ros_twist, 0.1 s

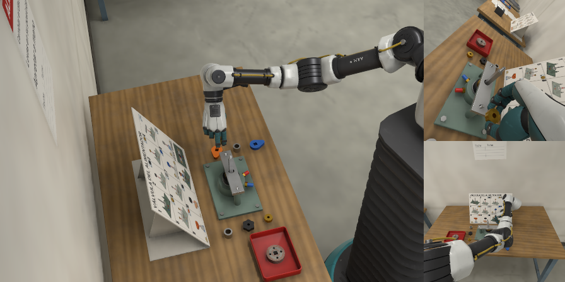R 492 -469 141, 1 0 -100, 44 90 0, 17, tips 14 33 124, 24 65 125, 5 65 124, -10 42 56, -22 42 51. Base. Camera 1062 681 1562, -28 -61 -74, -88 48 -5

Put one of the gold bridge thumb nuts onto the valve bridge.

twist: {linear: {x: 0.000, y: 0.066, z: 0.006}, angular: {x: 0.03, y: -0.03, z: 0.48}}
gripper: {position: 0.003}
thumb: {thumb_x: 0.000, thumb_y: 0.000, thumb_z: 0.000}
index: {index_x: 0.000, index_y: 0.000, index_z: 0.000}
middle: {middle_x: 0.000, middle_y: 0.000, middle_z: 0.000}
ring: {ring_x: 0.000, ring_y: 0.000, ring_z: 0.000}
little: {little_x: 0.000, little_y: 0.000, little_z: 0.000}
cmd_vel: {linear: {x: 0.000, y: 0.000}, angular: {z: 0.00}}
